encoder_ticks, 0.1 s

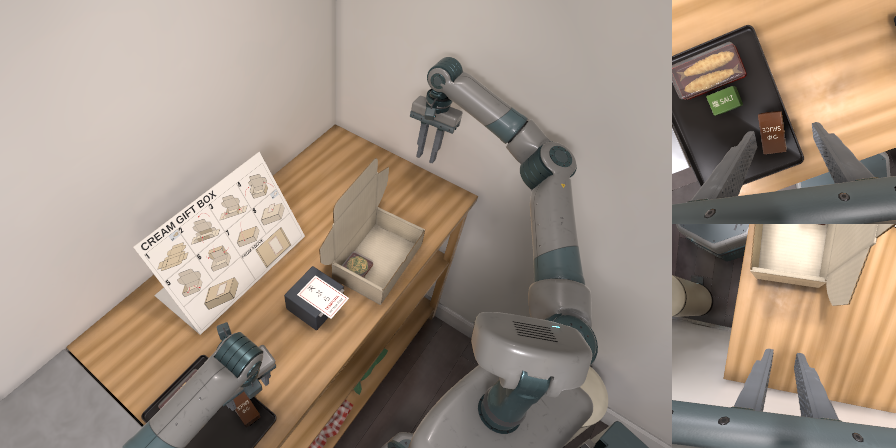R joints 106 50 -85 64 96 -109 -92, 675 -475 217, -2 6 -100, 95 32 0, 30. L joints 100 62 -90 138 92 -90 77, 451 283 84, 15 0 -99, 2 -100 1, 77. Torso joints 585. Base. Camera 9 372 1182, 50 -39 -77, -61 -79 0
3251,2614,1076,2781,3142,807,1005,30,3184,2752,1028,3616,3090,1019,2928,77,585,0,0,2048

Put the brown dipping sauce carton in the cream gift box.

3251,2613,1075,2779,3142,808,1003,30,3177,2791,1027,3615,3086,1017,2880,77,585,0,0,2048
